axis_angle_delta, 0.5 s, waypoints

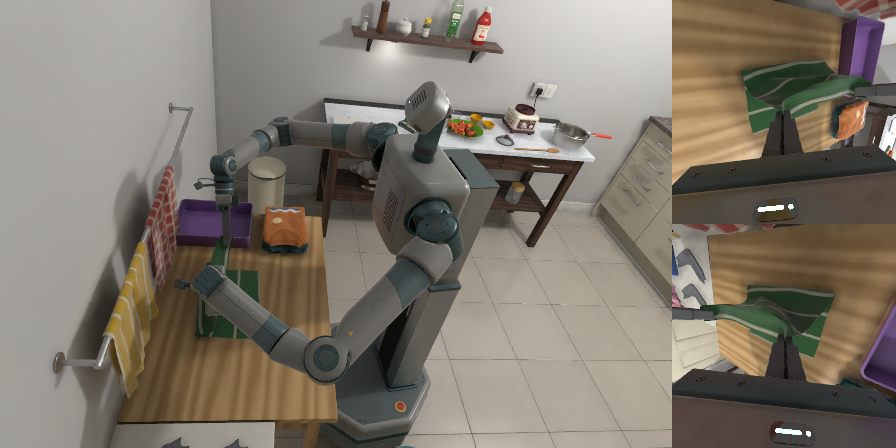R 606 -143 172, 0 52 -85, -13 -84 -52, 2. L 633 99 171, -11 -51 -85, -6 -85 52, 2. Base. Camera 639 980 1238, -26 -72 -65, -96 23 13

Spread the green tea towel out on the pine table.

right position: -4.6 0.4 -3.9; rotation: -0.50 0.87 0.02 5.6; gripper: 0.2
left position: -4.5 0.6 -3.9; rotation: 0.68 0.72 -0.08 5.6; gripper: 0.2
base: 0.0 0.0 0.0
